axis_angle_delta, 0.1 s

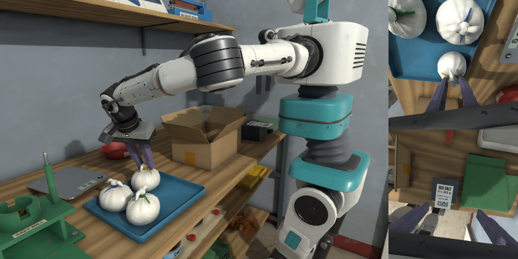R 360 -242 243, 1 0 -100, 13 -99 0, 128. L 396 485 82, 19 -40 -90, 91 42 0, 30. Base. Camera -202 899 400, 65 -71 -28, -74 -67 -3

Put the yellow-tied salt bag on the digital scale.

right position: 0.0 0.0 0.0
left rotation: 0.62 -0.77 -0.11 0.1; gripper: 0.0
base: 0.0 0.0 0.0
